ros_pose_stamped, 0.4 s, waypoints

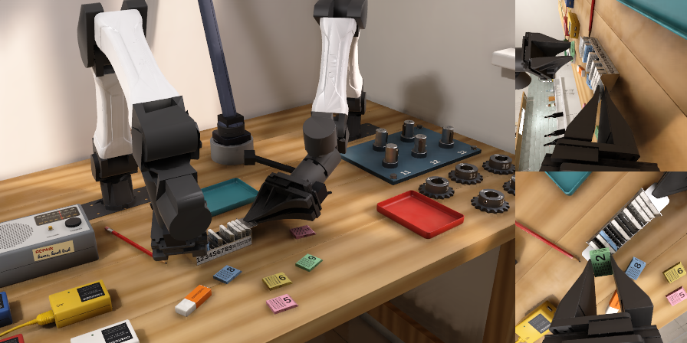R 334 -276 859, -23 23 -94, 51 86 8, 27. L 312 -145 832, 26 -88 -40, -10 39 -92, 6. Camera 1063 -596 1347, -76 48 -44, 54 84 -3
right_pose: {position: {x: 0.3337, y: -0.2755, z: 0.8587}, orientation: {x: -0.256, y: -0.952, z: -0.082, w: 0.145}}
right_gripper: {position: 0.0273}
left_pose: {position: {x: 0.3123, y: -0.1454, z: 0.8317}, orientation: {x: -0.114, y: 0.828, z: -0.542, w: 0.084}}
left_gripper: {position: 0.0062}

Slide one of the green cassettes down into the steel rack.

right_pose: {position: {x: 0.3274, y: -0.2904, z: 0.8542}, orientation: {x: -0.191, y: -0.967, z: -0.077, w: 0.147}}
right_gripper: {position: 0.0245}
left_pose: {position: {x: 0.3123, y: -0.1453, z: 0.8317}, orientation: {x: -0.114, y: 0.829, z: -0.542, w: 0.083}}
left_gripper: {position: 0.0027}
